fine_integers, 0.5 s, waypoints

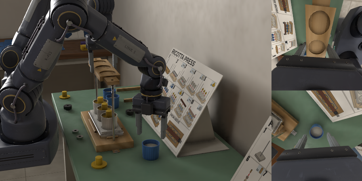R 448 -302 88, 0 0 -100, 76 -64 0, 71. L 349 -62 244, 0 0 -100, -100 1 0, 70. Base. Camera 61 -1455 645, 26 91 -32, 96 -28 0
44820,-30167,8779,28486,13244,53,7058,34900,-6194,24435,-22135,22285,-38,6959,0,0,0

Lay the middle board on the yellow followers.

44805,-30153,8787,28487,13244,49,7058,34883,-6192,23769,-22224,22183,-25,5816,-12,0,-4
